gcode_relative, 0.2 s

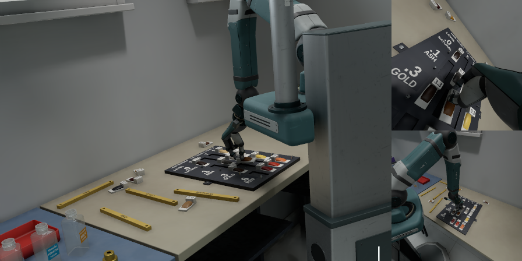R 451 84 47, -10 -20 -97, 89 42 -18, 5, tips 15 33 124, 15 61 125, 7 44 64. Base. Camera -978 708 582, 92 -31 -26, -34 -93 -11

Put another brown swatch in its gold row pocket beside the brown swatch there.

G91 G1 X-0.1 Y-0.1 Z0.4 A0.0 B0.0 C0.0 S0.0
M100 (thumb) 0.3 -1.2 -0.4
